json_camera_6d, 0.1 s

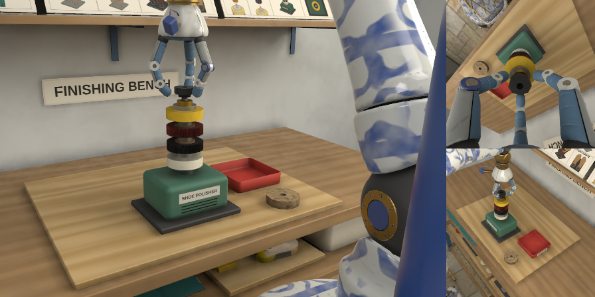R -74 -115 783, -2 95 30, -78 -20 59, 48, tips 0 -32 146, 28 16 147, -28 16 147. Base. Camera 393, 2 -95 -30
{"arm": {"position": [-0.074, -0.115, 0.783], "rotation": [-0.619, 0.224, -0.752, -0.785, -0.202, 0.586], "gripper": 0.048, "thumb": [0.000, -0.032, 0.146], "index": [0.028, 0.016, 0.147], "middle": [-0.028, 0.016, 0.147]}, "base": [0.000, 0.000, 0.000]}

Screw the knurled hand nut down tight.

{"arm": {"position": [-0.074, -0.115, 0.783], "rotation": [-0.170, 0.292, -0.941, -0.985, -0.063, 0.158], "gripper": 0.048, "thumb": [0.000, -0.032, 0.146], "index": [0.028, 0.016, 0.147], "middle": [-0.028, 0.016, 0.147]}, "base": [0.000, 0.000, 0.000]}
